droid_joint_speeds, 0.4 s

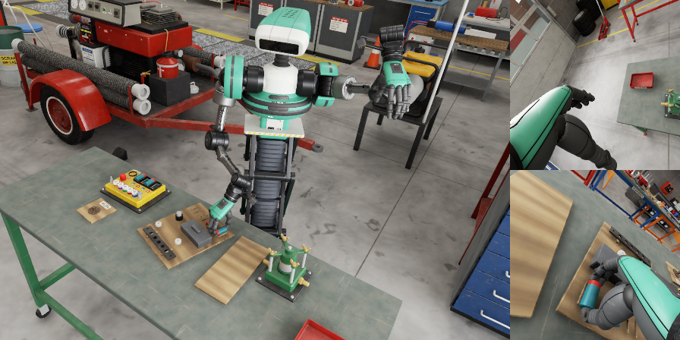R joints 11 11 -24 89 -21 -83 73, 475 -214 30, -1 0 -100, 65 -76 0, 44, tips 15 18 124, 24 77 125, 6 77 125, -10 40 62, -21 40 55. L joints 106 39 -51 71 61 -108 27, 537 288 643, 0 0 -100, -99 -12 0, 96, tips 15 12 123, 21 -106 124, 4 -106 125, -13 -107 122, -28 -104 102. Torso joints 442. Base. Camera 1637 -149 1103, -83 4 -55, 0 100 7

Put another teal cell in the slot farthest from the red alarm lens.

[-0.08, 0.09, 0.08, 0.31, 0.07, -0.16, -0.13, 0.70, 0.000, 0.000, 0.000, 0.000, 0.000, 0.000, 0.000, 0.000, 0.000, 0.000, 0.000, -0.007, -0.001, -0.001, -0.003, 0.00, 0.00, 0.00, 0.01, 0.00, 0.00, 0.00, 0.00, 0.000, 0.000, 0.000, 0.000, 0.000, 0.000, 0.000, 0.000, 0.000, 0.000, 0.000, 0.000, 0.000, 0.000, 0.000, 0.000, 0.000, 0.000, 0.000]
